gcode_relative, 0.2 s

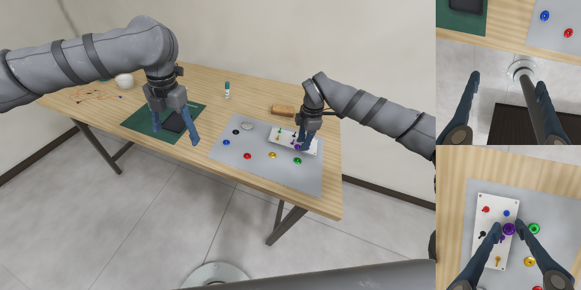R 532 -401 41, -2 -18 -98, -99 17 -1, 31. L 484 84 190, 0 0 -100, -48 -88 0, 124. Camera 98 -8 562, 66 -7 -75, -10 -100 0

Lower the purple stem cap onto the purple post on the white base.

T1 G91 G1 X0.5 Y0.8 Z-6.7 A-0.3 B-0.1 C0.0 S30.7
